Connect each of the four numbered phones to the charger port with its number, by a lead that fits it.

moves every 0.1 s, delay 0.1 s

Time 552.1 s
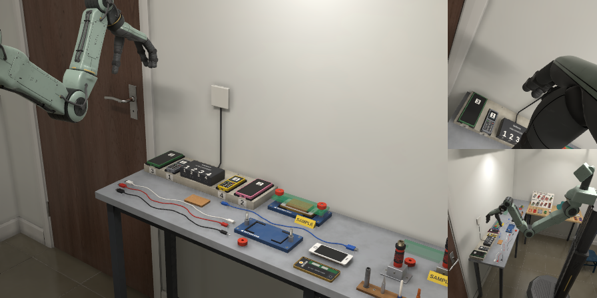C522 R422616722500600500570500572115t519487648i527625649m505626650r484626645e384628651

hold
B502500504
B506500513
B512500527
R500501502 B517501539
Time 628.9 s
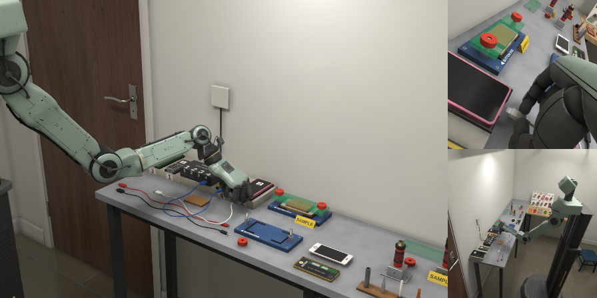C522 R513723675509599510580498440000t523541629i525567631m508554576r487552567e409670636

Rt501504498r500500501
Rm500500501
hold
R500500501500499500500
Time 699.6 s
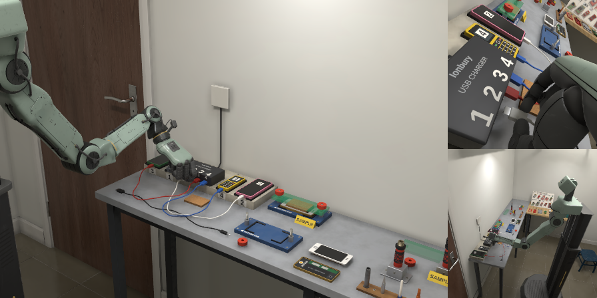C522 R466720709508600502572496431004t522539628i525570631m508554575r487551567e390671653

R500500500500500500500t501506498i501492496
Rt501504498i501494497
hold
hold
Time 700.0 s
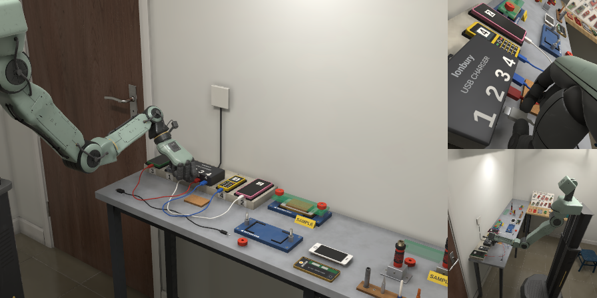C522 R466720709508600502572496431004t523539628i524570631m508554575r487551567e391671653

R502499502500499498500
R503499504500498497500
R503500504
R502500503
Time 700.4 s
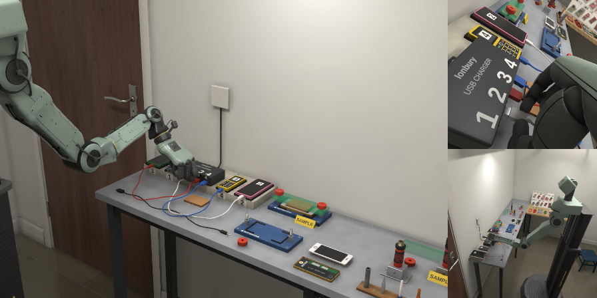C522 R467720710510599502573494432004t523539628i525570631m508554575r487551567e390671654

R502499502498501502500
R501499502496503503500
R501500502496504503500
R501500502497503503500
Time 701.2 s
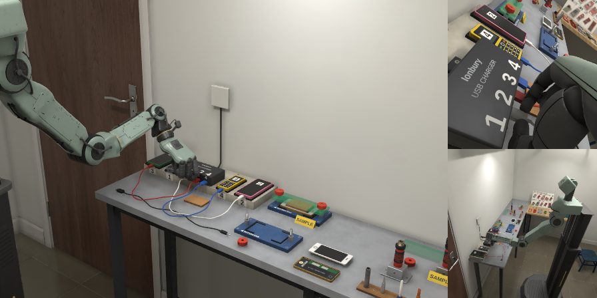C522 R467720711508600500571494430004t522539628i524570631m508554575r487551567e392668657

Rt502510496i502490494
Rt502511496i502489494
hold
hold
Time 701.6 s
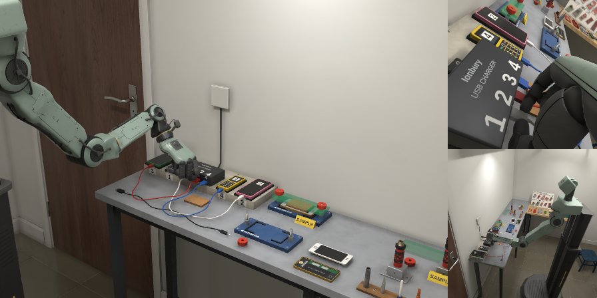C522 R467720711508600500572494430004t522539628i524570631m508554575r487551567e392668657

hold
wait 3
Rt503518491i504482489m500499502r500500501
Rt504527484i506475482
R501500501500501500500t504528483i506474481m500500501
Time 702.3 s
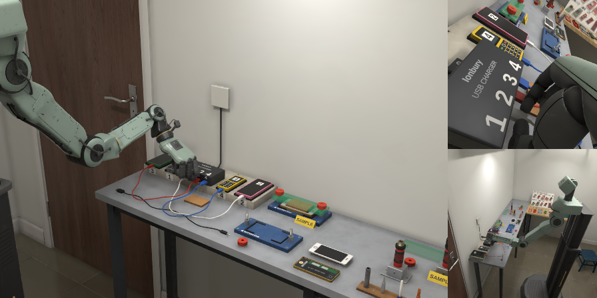C522 R468720712508600500572494431003t523539629i524570631m508554577r487551568e392668657

R502501502t504529483i506473481
R502501503499502499500t505529483r500500499
R502500504499502498500m500500499
R503500505500502500500
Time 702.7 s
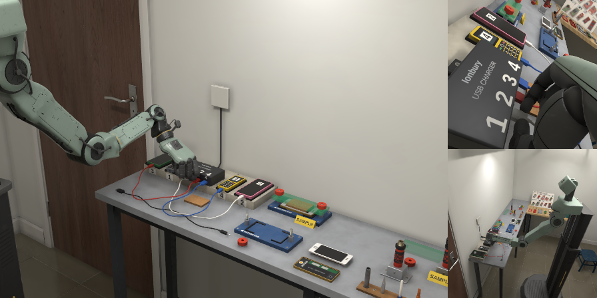C522 R468720712510600498569492428003t522540629i524571632m508554576r487551567e393666658

R504500505502501503500i506472479
R504500505502501502500
R504500504500500500500
hold
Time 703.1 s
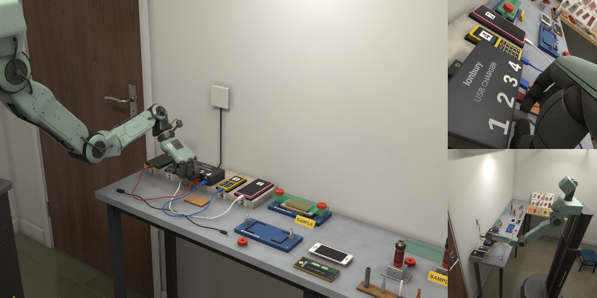C522 R468720712508600499569494428002t521540629i524571632m508554576r487551567e394665659

hold
R503501504
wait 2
R504501504501498500500
R504501505501496499500
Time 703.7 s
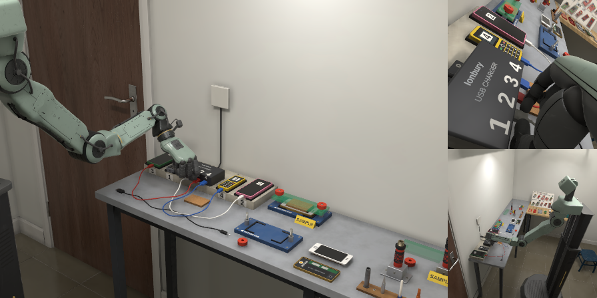C522 R468720712509600500570494429002t521541629i524571632m508554576r487551567e394666659

R505501505502496499500
R505501506503496499500
R505502505503497498500
R504502505504498498500
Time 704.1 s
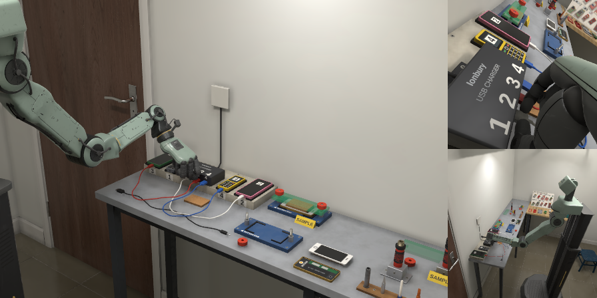C522 R469720713511599503573494432002t520540629i524570632m508554576r487551567e392668656

R504502506
hold
hold
R502502502t504522487i504478485
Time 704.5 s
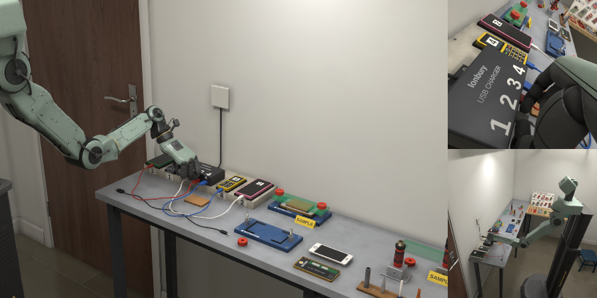C522 R469720713512599505573495432002t520540629i524570632m508554576r487551567e392669655

R501503501t501508496i501492496
R501503501t500499500i499500500
R500502500500499500500i500501500
R498501498499499498500t500499500i500502500
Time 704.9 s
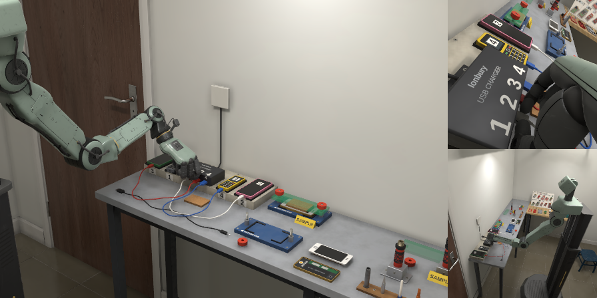C522 R469720713513599506574494433004t520539629i524571632m508554576r487551567e391670655

R495501494498499495500t500498500
R491501488496498489500t500496500i500504500
R488502485495497485500t501494500i499507499m500499504r500499503
R491504489497498488500i499505499m500499507r500497507
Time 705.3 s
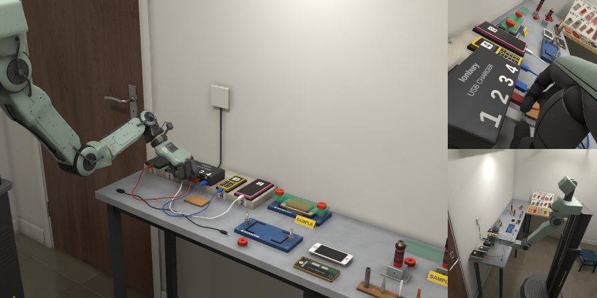C522 R467720709527596501574480435009t520536629i524575631m508554576r487551568e384675649

R495506495498499494500t501499500i499502499m500500507r500498509
R499505498t501502500m500500507r500498508
R500502499500500500500m500500507r500500505
Rm500499506r500500503
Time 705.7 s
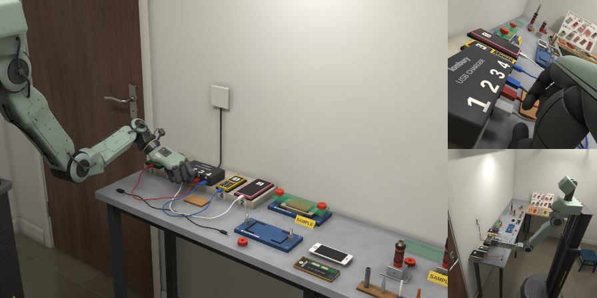C522 R466722707532595500573476436010t522535629i523577631m508553586r487548578e382677647

Rm500500503r500500502
Rm500500502
R500501501m500500501
hold
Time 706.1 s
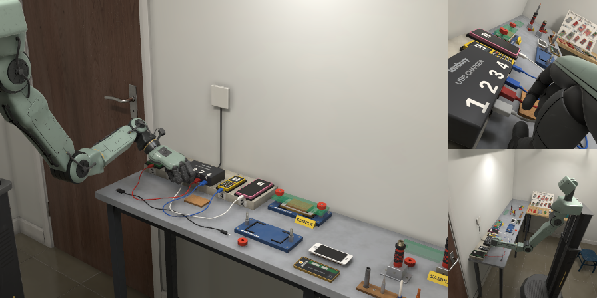C522 R466722707532595500573476436010t522536629i523577631m508552589r487548580e382677647

R500499500t501498500i500501500
R499495500502499499500
R497492499505497498500t500498500
R493489499508492495500
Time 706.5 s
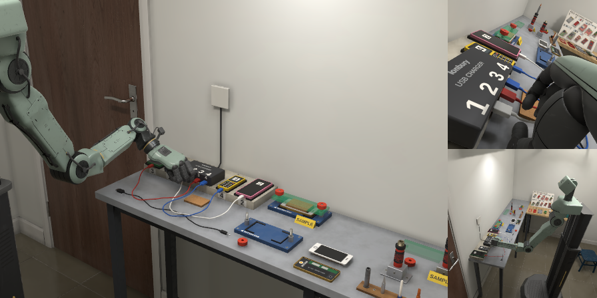C522 R465719707534594506575477438012t522534629i523578631m508552590r487548580e381678645

R487487498510487492500
R480489498509483490500
R475491497507479489500
R472493497507477487500
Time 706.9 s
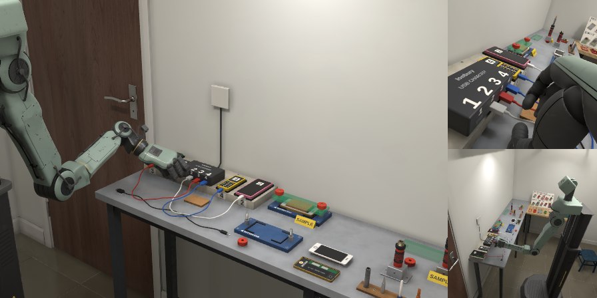C522 R456714708542586528586472457012t522534629i523578631m508552590r487548580e370687627

R470494497507476486500
R470495497506475487500
R471496498505475489500
R473499498503475493500
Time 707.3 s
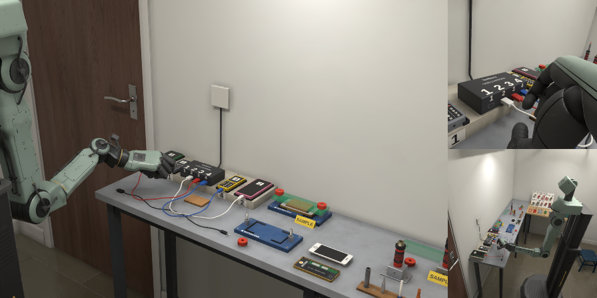C522 R443712708542576550590459487012t522534629i523578631m508552590r487548580e359691603

R475502497501475498500
R481503498500478501500
R487503498499483504500
R489504499497485505500
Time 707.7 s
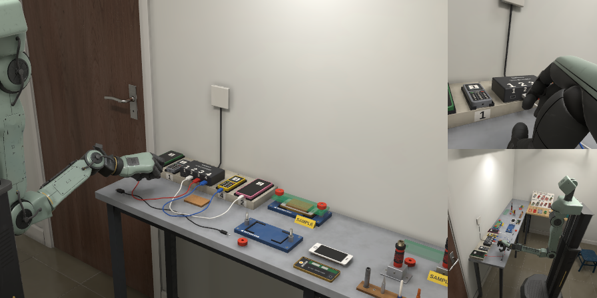C522 R436713707525577558591461513012t522534629i523578631m508552590r487548580e353690592

R490504500497486505500
R490503499497486505500
R490504499496486505500
R489504499496486506500
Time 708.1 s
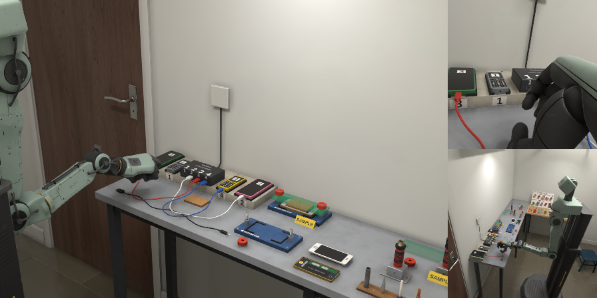C522 R430715707507582557589469534012t522534629i523578631m508552590r487548580e351690592

R488504500496484507500
R487505500496482507500
R486506500495481507500
R484507501494478508500
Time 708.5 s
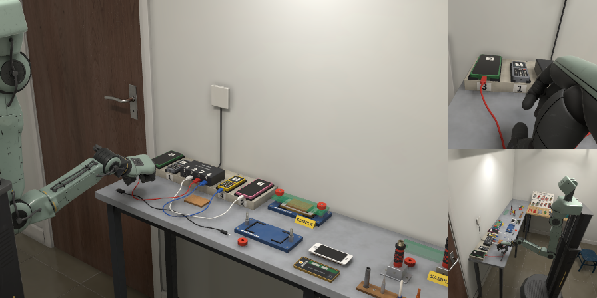C522 R422718706481585549577482561012t522534629i523578631m508552590r487548580e352690596

R482508501493476510500
R483507501493477510500
R485506501494479509500
R488505501496484506500
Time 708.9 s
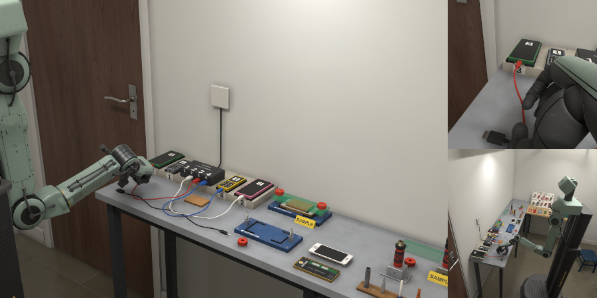C522 R414720706457584531554497584012t522534629i523578631m508552590r487548580e361691604

R492503500497490504500
R496502500498495502500
hold
hold
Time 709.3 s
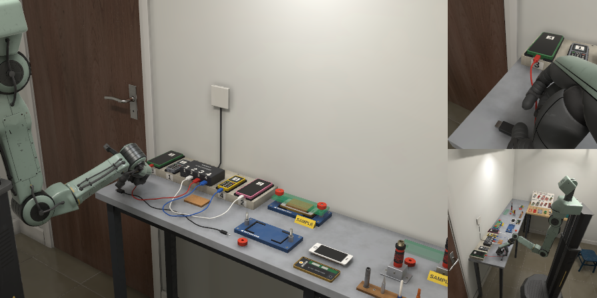C522 R412721706453584526548500587012t522534629i523578631m508552590r487548580e364690607

R499502500498502498500
R497505501495504494500
R493508502492507489500
R490512502490510485500
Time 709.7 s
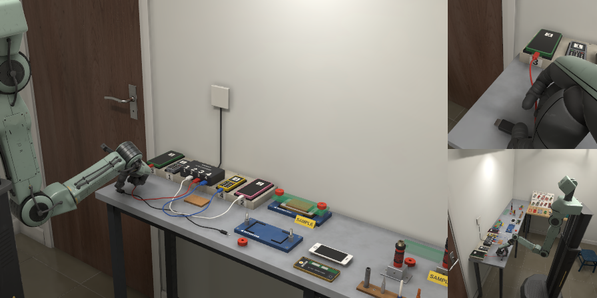C522 R412723706462590523554502584012t522534629i523578631m508552590r487548580e362691605

R490513503490510485500
R492513502491508487500
R496512502494505491500
R498511501497502495500
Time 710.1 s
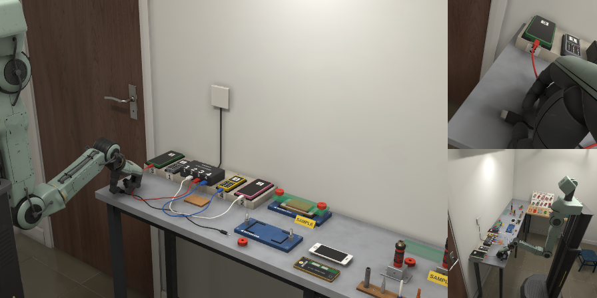C522 R409729707482597514564501577012t522534629i523578631m508552590r487548580e358691601

R499508500499501498500
R500505500
hold
R500502500
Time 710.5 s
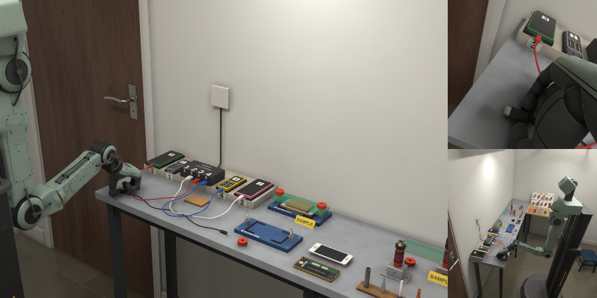C522 R409731707484598513565500576012t522534628i523578630m508552590r487548580e358691601

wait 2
Rt500503500i500497500
Rt500505500i500495500
hold
Ri501495500
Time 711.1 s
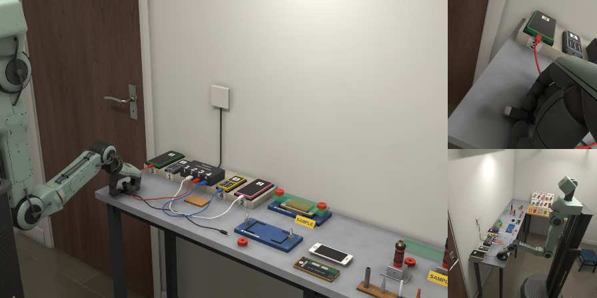C522 R409732707484598513565500576006t522538628i524574630m508552590r487548580e358691601

Ri501495500
hold
Rt500499500i500498499
Rt501504498i501494497m500500497r500500497
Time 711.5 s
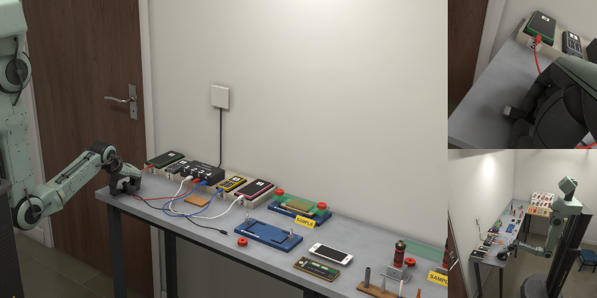C522 R409732707484598513565500576004t522538628i524571630m508552590r487548580e358691601

Rt501509496i502490495m500499496r500500496
Rt501510496i502490495
Rt501510496i502490495m500500496r500500496
Rm500500496
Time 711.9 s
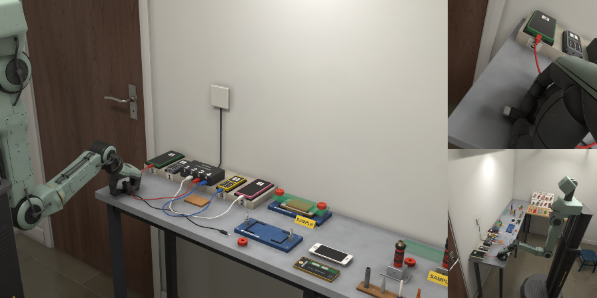C522 R409732707484598513565500576003t523539627i525570630m508552585r487548575e358691601

Rm500500496r500500497
Rm500500496r500501497
hold
Rm500500496r500501497
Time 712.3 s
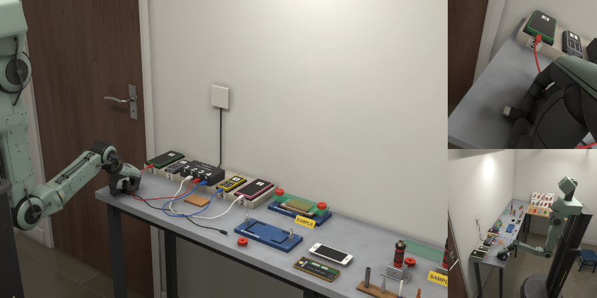C522 R409732707484598513565500576003t523539627i525570630m508552580r487549571e358691601

R500500500
R500499500m500501497r500501497
R499497501t500509497i500491496
R498494501501501500500t500505499i500494498m500502498r500501498
